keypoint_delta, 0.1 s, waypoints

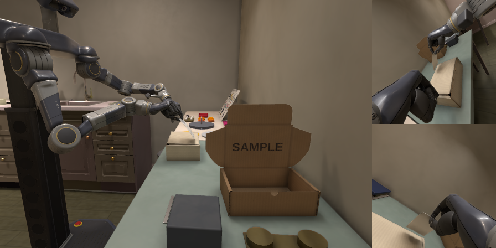R -29 174 931, 73 68 -3, 68 -73 -6, 0, tips 16 43 122, 17 54 124, 7 45 63, -10 43 56, -22 42 51. L -77 221 1129, 17 95 -28, -50 32 80, 0, tips 21 -44 80, 17 -48 125, 6 -43 74, -10 -40 66, -23 -39 60. Base. Camera 357, 0 21 98, 100 1 0

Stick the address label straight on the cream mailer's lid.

R504509551498500490498500490t501505498i501494497m500499501r500499500l500500500 L500500500t501499500i500500500m500500500r500500500l500500501 B501500500
